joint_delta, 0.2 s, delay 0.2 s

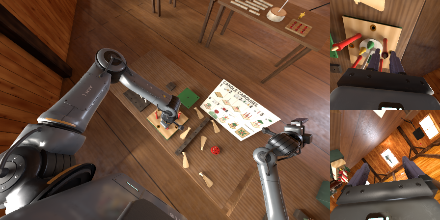R joints 18 42 -30 100 51 -60 54, 619 -486 397, 73 -61 -31, 68 56 48, 94. L joints 84 21 -120 105 -60 -14 -115, 379 102 170, 1 1 -100, -96 28 -1, 30. Torso joints 570. Base. Head 30 69. Camera 208 28 917, 31 18 -93, 50 -87 0

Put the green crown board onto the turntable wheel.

L595532562602414570573500 B500500500
